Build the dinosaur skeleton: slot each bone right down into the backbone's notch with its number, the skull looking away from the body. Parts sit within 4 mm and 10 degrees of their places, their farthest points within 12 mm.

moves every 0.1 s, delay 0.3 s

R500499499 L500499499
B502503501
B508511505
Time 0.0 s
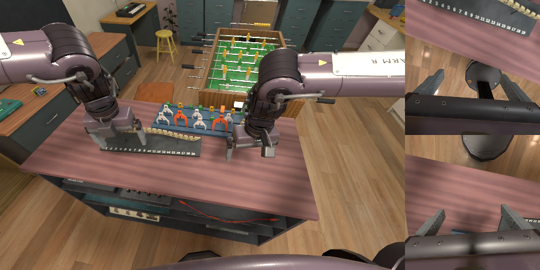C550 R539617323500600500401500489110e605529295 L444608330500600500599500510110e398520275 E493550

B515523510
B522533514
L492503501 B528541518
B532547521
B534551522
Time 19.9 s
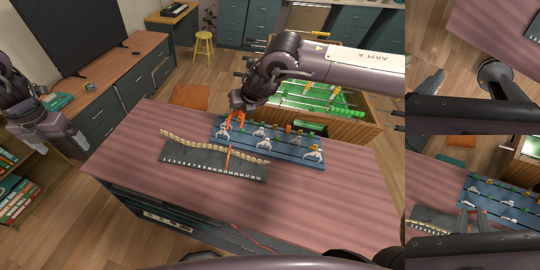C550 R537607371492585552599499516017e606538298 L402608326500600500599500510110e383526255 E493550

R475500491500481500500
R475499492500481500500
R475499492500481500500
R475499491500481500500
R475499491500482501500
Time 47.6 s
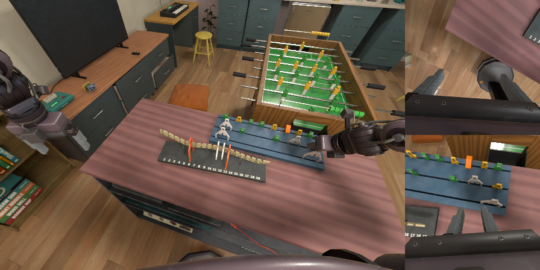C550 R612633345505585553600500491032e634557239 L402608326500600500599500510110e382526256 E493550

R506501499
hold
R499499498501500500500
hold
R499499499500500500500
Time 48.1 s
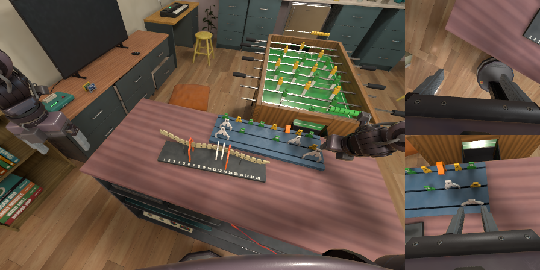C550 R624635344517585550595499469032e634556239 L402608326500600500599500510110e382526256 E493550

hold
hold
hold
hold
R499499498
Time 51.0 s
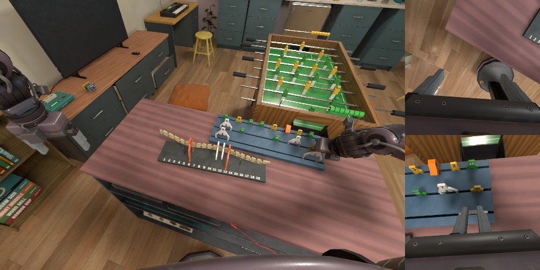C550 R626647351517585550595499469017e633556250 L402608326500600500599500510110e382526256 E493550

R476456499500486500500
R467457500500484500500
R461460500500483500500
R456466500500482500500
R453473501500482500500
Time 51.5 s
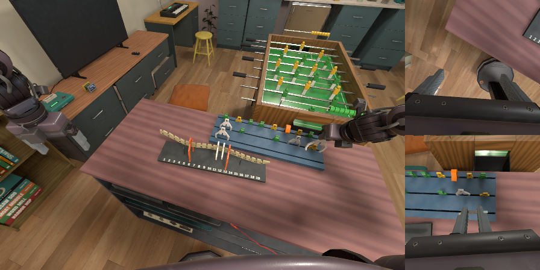C550 R619626352509585552599500484017e634555244 L402608326500600500599500510110e382526256 E493550

R452483501500481500500
R452493500500481500500
R452498499500481500500
R453499499500481500500
R452499499500481501500
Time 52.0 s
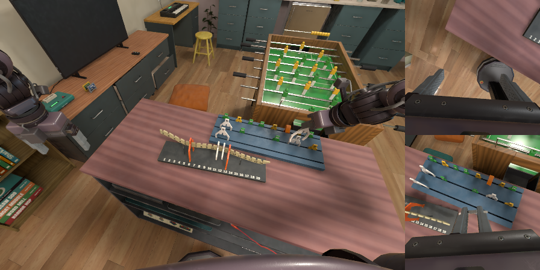C550 R594612352490585552598500519017e634554249 L402608326500600500599500510110e382526256 E493550

R452499500500481501500e493494527 Le501501503
R452499500500482500500e492492529
R453498500501482500500e489493530
R452500499500481500500e488493531
R453499499500481500500
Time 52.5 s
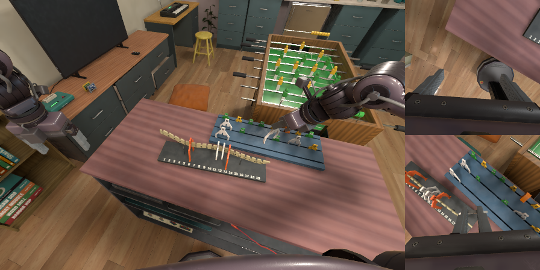C550 R567611353473585545585500552017e632553261 L402608326500600500599500510110e382527256 E493550

R453499499500481501500
R453499499500481501500
R453499499500481500500
R454499499500482500500
R457499499500482500500
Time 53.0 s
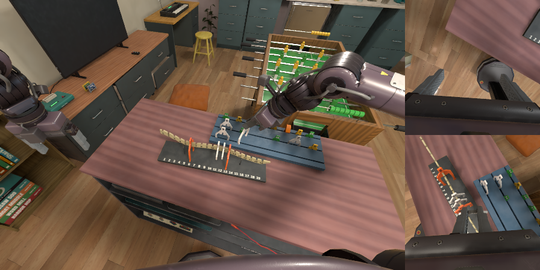C550 R541611353458585532561500579017e625549277 L402608326500600500599500510110e382527255 E493550

R462499499501482500500
R473499499501485501500
R485499498500490501500
R494499498500495500500
hold
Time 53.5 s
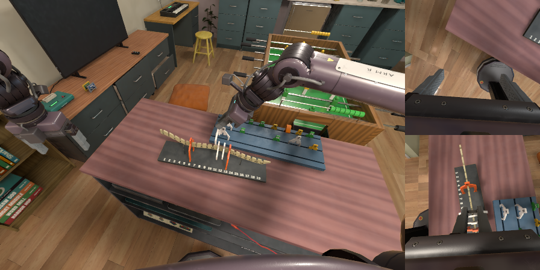C550 R517611353450585516530500595017e612546294 L402608326500600500599500510110e383527255 E493550

hold
hold
hold
hold
R502499499
hold
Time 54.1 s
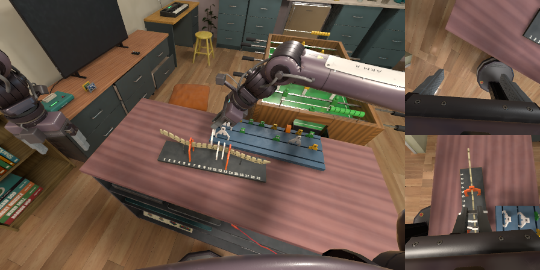C550 R515611353449585512523500597017e609546297 L402608326500600500599500510110e382527255 E493550

R502500499
R501500499
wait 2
R501506498
R501514497
R501525498500499501500
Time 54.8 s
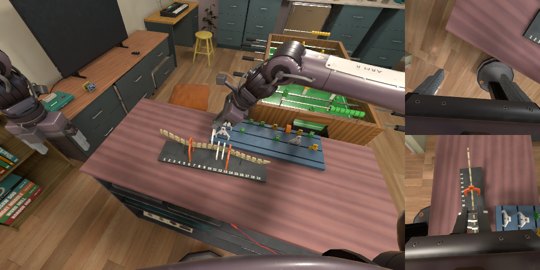C550 R515611354449585512523500597017e609546297 L402608326500600500599500510110e382527255 E493550

R501533499e495509504
R501535499500500500500e495509505
R501531499e497512505
R501523498
R500514498
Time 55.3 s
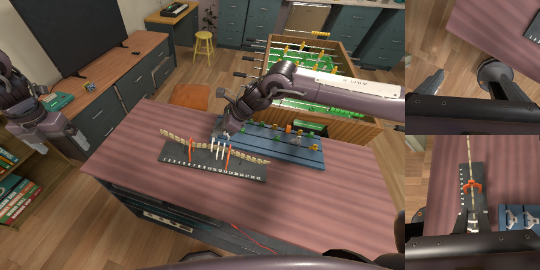C550 R515624353448585512522500597017e608550298 L402608326500600500599500510110e382527255 E493550

R501509499
R501507499
R502505499
R503505499
R502505499
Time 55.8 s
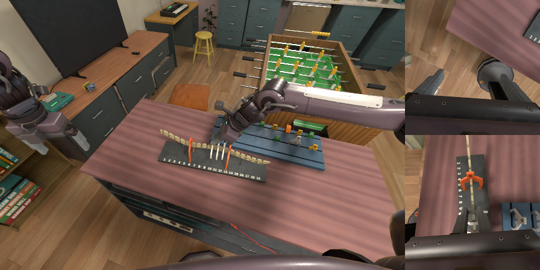C550 R515635353448585512523500597017e608555299 L402608326500600500599500510110e382527255 E493550

R501506498
R501509498
R501507499
hold
hold
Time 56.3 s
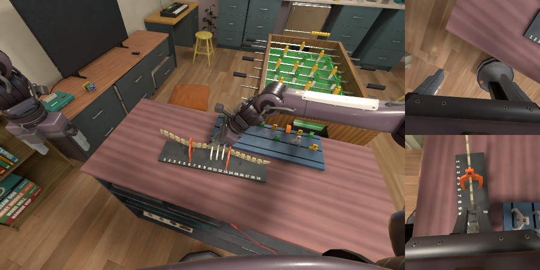C550 R515638353448585512523500597017e607556299 L402608326500600500599500510110e383527255 E493550

hold
hold
R501501499500500500511
R501500499500500500515
hold
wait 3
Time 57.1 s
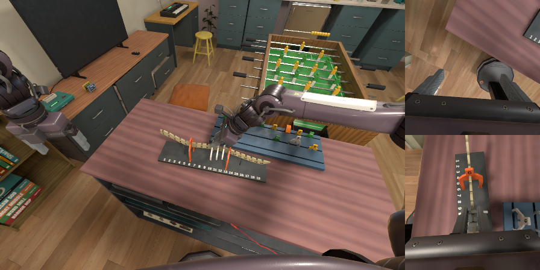C550 R515638354448584512523500597017e607557299 L402608326500600500599500510110e383527255 E493550

hold
R500498498
R500493499
R501487499500501500500
R501481500500503500500
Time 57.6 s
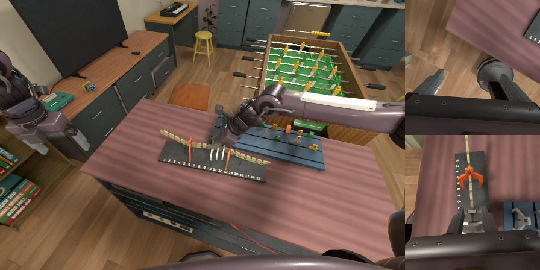C550 R515639353448585512523500597032e607557299 L402608326500600500599500510110e382527255 E493550

R502480501500507500500
R503486503500512500500
R504493505500516500500
R504497507500518500500
R505499508500518500500
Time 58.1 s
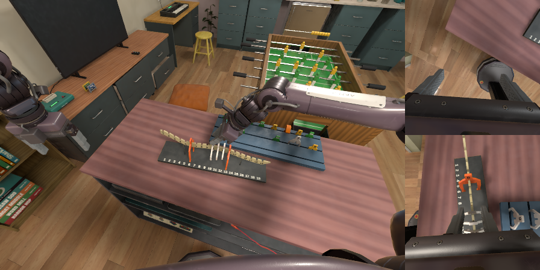C550 R515631354449585515528500596032e608554298 L402608326500600500599500510110e382527255 E493550

R506500508500518500500
R506499508500518500500
R505499508500518500500
R505500508500518500500
R505500507500518500500e493499507
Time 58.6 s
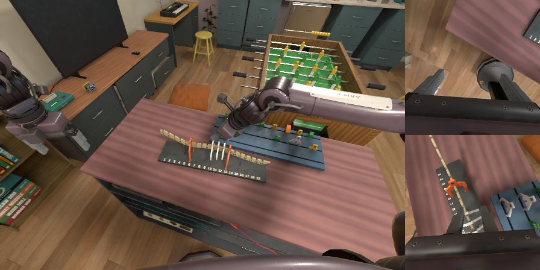C550 R517630358457585530558500582032e609555297 L402608326500600500599500510110e382527255 E493550

R505499508501518500500e491496508
R506499508501518500500e490498508
R506499507500518500500e488501509 Le502498503
R505499508500518500500
R505499508500518500500
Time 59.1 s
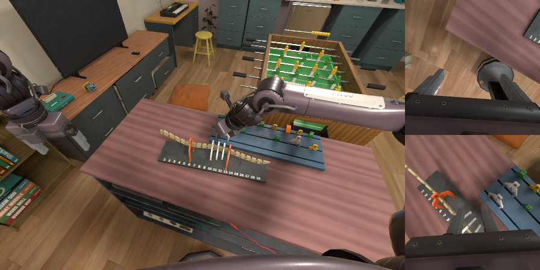C550 R520630363470585544582500557032e607555299 L402608326500600500599500510110e382527255 E493550

R507500507500518499500
R506499508500518499500
R505499508500518500500
R505500507500518500500
R506503507500518500500
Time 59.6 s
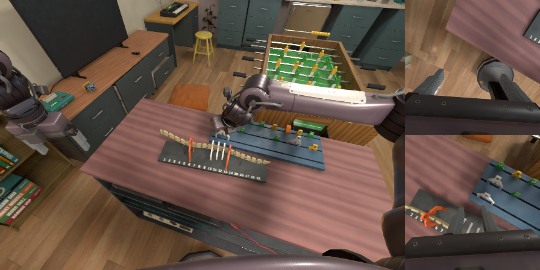C550 R523630368487585551597500525032e600555304 L402608326500600500599500510110e383526255 E493550

R506506507500518500500
R506510506500518500500
R505513506500517500500
R504511503500514500500e479503507
R503506501501510500500e484498505
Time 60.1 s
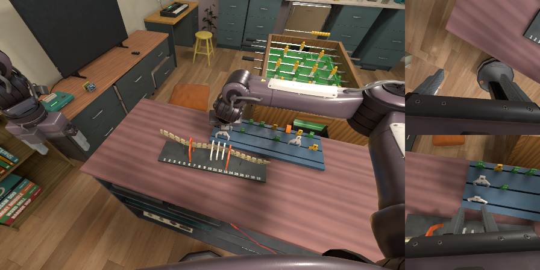C550 R526631373505585552600500491032e590556310 L402608326500600500599500510110e383526255 E493550

R502501500e491498502
R502500499500501500500
hold
hold
R502506504
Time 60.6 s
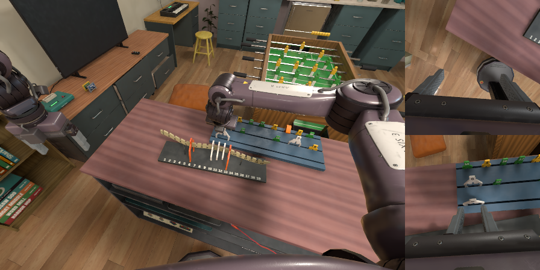C550 R527636375517585550595500469032e582558312 L402609325500600500599500510110e383526255 E493550

R503513508
R505520511
R507523513
R507521512
R505517509500500500468
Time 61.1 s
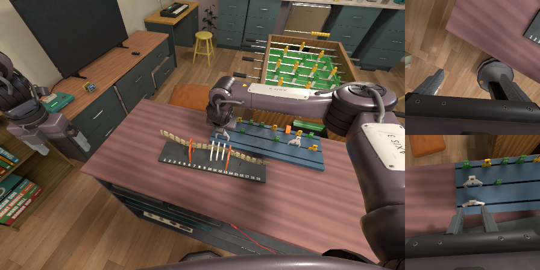C550 R528640377517585550595500469032e581559313 L402609326500600500599500510110e383527255 E493550

R502510505
R501504502
hold
R502500499
hold
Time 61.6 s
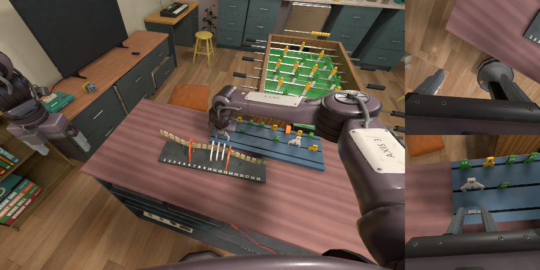C550 R530650383517585550595499469032e579564313 L402609325500600500599500510110e383527255 E493550

hold
hold
hold
R502493499
R502485499
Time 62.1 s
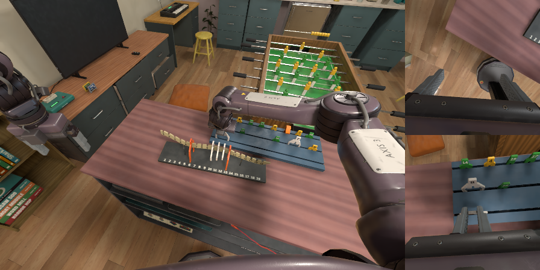C550 R530651383517585550595500469017e579564313 L402609326500600500599500510110e383527255 E493550

R500473498500499500500
R499463497500497500500
R498457496500492500500
R497455493500487500500
R495456490500484500500e519477493
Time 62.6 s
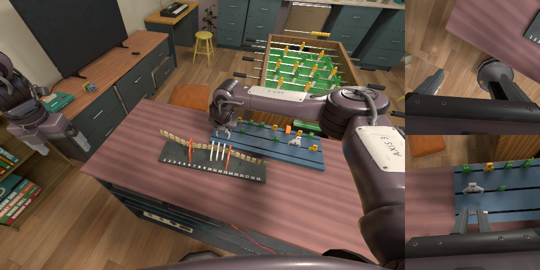C550 R530642383516585550595500470017e580561313 L402609325500600500599500510110e383527255 E493550

R494457489500482501500e519479492 Le503501504
R492465488500481501500
R493475486500481500500
R492484488500481500500
R492495487500481500500
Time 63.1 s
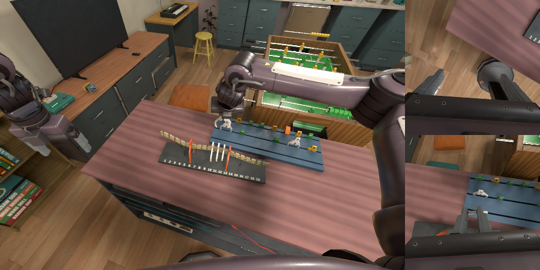C550 R527619379501585553600500498017e590550310 L402610325500600500599500510110e382526255 E493550

R492499487500482500500
R493499487500482500500
R492499487500481501500
R492500486500481501500
R493500486500481500500
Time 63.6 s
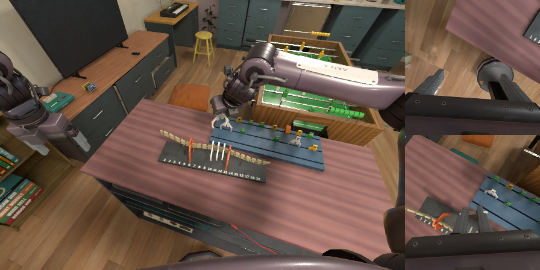C550 R522614372483585550594499533017e599548304 L402609326500600500599500510110e382527255 E493550

R493499487500481500500
R492499487500482500500
R492500486500482500500
R492500486500481500500
R493500487500481500500
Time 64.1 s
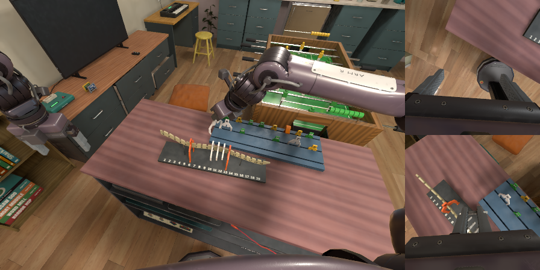C550 R517614366466585541576500565017e605549301 L402609326500600500599500510110e382527255 E493550

R493499487499482500500e498497501
R492499486499482500500e497496502
R492499487500481500500e496498503
R494499489500482500500
R497499492500486501500
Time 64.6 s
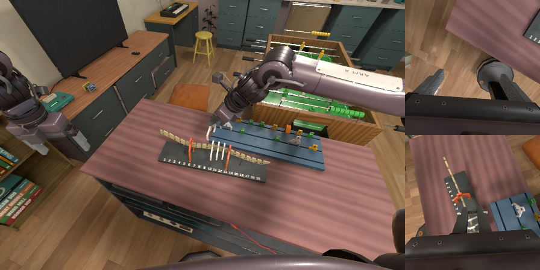C550 R512613359454585526549500587017e606548299 L402608326500600500599500510110e382526255 E493550

R498499495500490501500
R500500497500494500500
hold
hold
R500506498
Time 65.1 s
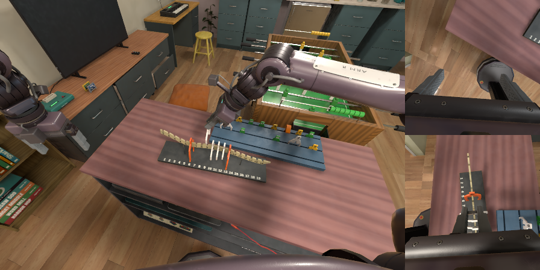C550 R509613355448585512524500597017e605547300 L402608326500600500599500510110e382527255 E493550

R500514498
R500525499
R501533499
R501533499
R501528499
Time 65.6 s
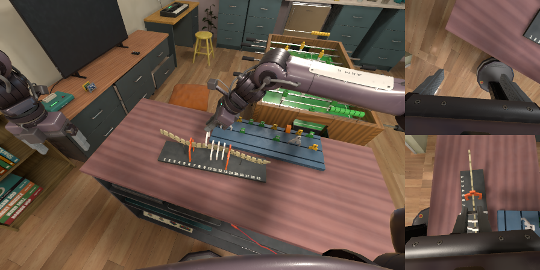C550 R509617354449585512523500597017e605548301 L402608326500600500599500510110e383527255 E493550

R501520499
R501513499
R501509499
R501507499
R502505499
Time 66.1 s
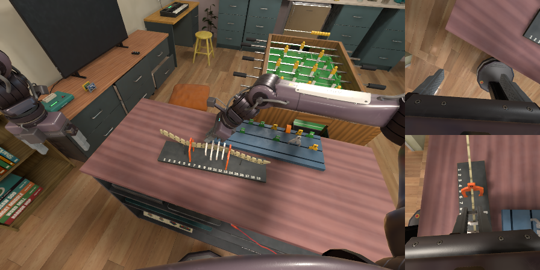C550 R509632354449585512523500597017e604555302 L402608326500600500599500510110e382527255 E493550

R503505498
R502506498
R501507498
R501507499
R501505499
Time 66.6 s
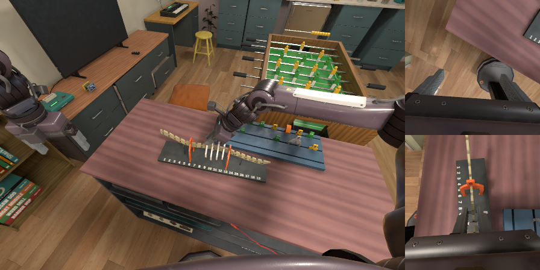C550 R509636355448585512523500597017e603557302 L402608326500600500599500510110e383527255 E493550

hold
R501503498
hold
hold
R501501499500500499511
